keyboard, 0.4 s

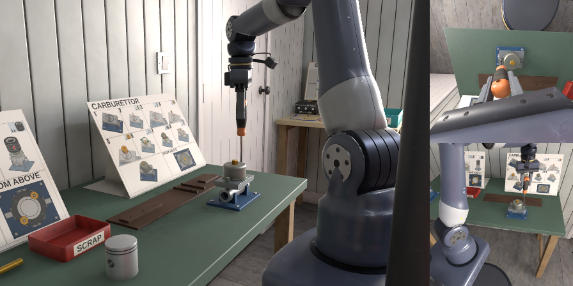R 74 142 1062, 2 100 0, -18 0 -98, 31. Base. Camera 382, 0 21 98, 100 0 0

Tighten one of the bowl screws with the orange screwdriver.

> r6 w1 e13 x10
